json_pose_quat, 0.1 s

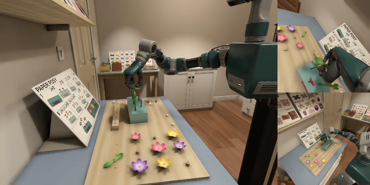R 567 -16 183, 1 1 -100, 75 66 1, 3, tips 17 33 106, 18 59 108, 7 43 68, -9 41 61, -22 40 56. Base. Camera 490 691 404, 7 -94 -32, -100 -7 -3
{"arm": {"position": [0.567, -0.016, 0.183], "rotation": [0.000, -0.412, -0.911, -0.007], "gripper": 0.003, "thumb": [0.017, 0.033, 0.106], "index": [0.018, 0.059, 0.108], "middle": [0.007, 0.043, 0.068], "ring": [-0.009, 0.041, 0.061], "little": [-0.022, 0.040, 0.056]}, "base": [0.000, 0.000, 0.000]}

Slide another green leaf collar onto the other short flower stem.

{"arm": {"position": [0.567, -0.016, 0.172], "rotation": [0.001, -0.415, -0.910, -0.013], "gripper": 0.000, "thumb": [0.017, 0.035, 0.105], "index": [0.018, 0.055, 0.107], "middle": [0.006, 0.043, 0.069], "ring": [-0.010, 0.041, 0.061], "little": [-0.021, 0.040, 0.056]}}
